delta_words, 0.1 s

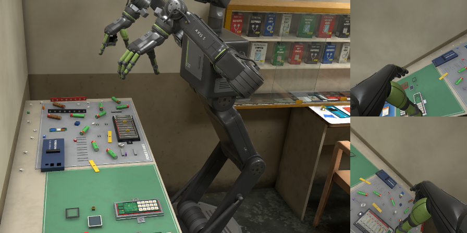R -203 473 1574, 0 100 0, -92 0 -39, 72, tips 15 -12 123, 15 106 124, 6 44 74, -10 40 66, -22 39 60. L -81 429 1221, 0 100 0, 92 0 39, 96, tips 15 12 123, 21 -106 124, 4 -106 125, -13 -107 122, -28 -104 102. Base. Camera 840, 3 43 90, 100 -7 0

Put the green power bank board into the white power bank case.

R right 0 tipaway 0 close 1t500500500i500500500m500500500r500500500l500500500 L right 0 tipaway 0 B499500566
